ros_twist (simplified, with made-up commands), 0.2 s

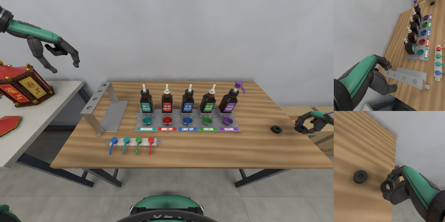R 443 -679 52, 0 1 -100, 97 -24 0, 33, tips 15 22 124, 24 70 125, 6 70 125, -10 41 58, -21 40 53. L 520 368 334, 0 0 -100, -68 73 0, 52, tips 15 -13 124, 24 -80 125, 6 -80 125, -10 -40 66, -22 -39 60. Base. Head 0 41. Camera 128 0 518, 68 0 -73, 0 -100 0

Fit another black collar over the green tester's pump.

right_twist: {linear: {x: 0.085, y: 0.091, z: 0.178}, angular: {x: 0.00, y: -0.01, z: 0.51}}
right_gripper: {position: 0.018}
right_thumb: {thumb_x: 0.000, thumb_y: 0.000, thumb_z: 0.000}
right_index: {index_x: 0.000, index_y: 0.000, index_z: 0.000}
right_middle: {middle_x: 0.000, middle_y: 0.000, middle_z: 0.000}
right_ring: {ring_x: 0.001, ring_y: 0.004, ring_z: -0.007}
right_little: {little_x: 0.000, little_y: 0.000, little_z: 0.000}
left_twist: {linear: {x: 0.000, y: 0.000, z: 0.000}, angular: {x: 0.00, y: 0.00, z: 0.00}}
left_gripper: {position: 0.052}
left_thumb: {thumb_x: 0.000, thumb_y: 0.000, thumb_z: 0.000}
left_index: {index_x: 0.000, index_y: 0.000, index_z: 0.000}
left_middle: {middle_x: 0.000, middle_y: 0.000, middle_z: 0.000}
left_ring: {ring_x: 0.000, ring_y: 0.000, ring_z: 0.000}
left_little: {little_x: 0.000, little_y: 0.000, little_z: 0.000}
cmd_vel: {linear: {x: 0.000, y: 0.000}, angular: {z: 0.00}}
head: {pan: 0.00, tilt: 0.00}
